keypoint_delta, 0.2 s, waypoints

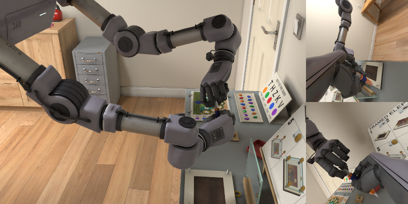R 188 519 834, 16 26 95, 95 -30 -8, 8, tips 15 34 124, 21 58 125, 5 57 125, -12 43 56, -28 40 51. L 183 494 845, 21 92 -31, 73 6 68, 2, tips 15 -34 108, 22 -58 109, 5 -44 68, -11 -40 60, -27 -37 54. Base. Camera 712, -1 49 87, 100 3 0

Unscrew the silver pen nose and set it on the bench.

R500500500507497498491502500t505535483i498482492m500480488r500499500l500500500 L502499502489502499508497497t501495498i499504498m500500497r500500498l500499499 B500500500
